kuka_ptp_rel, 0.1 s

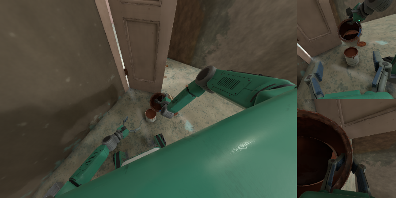R joints 58 24 43 77 -6 82 89, 516 -347 287, 84 -39 -37, 10 -56 82, 4. L joints 7 14 128 69 -45 -19 54, 392 -21 266, 45 -84 -30, -88 -47 0, 116. Torso joints 16. Base. Head -22 57. Camera 108 -29 1005, 50 -20 -84, -38 -93 0

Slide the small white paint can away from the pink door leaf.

R: GRIP(0.0)
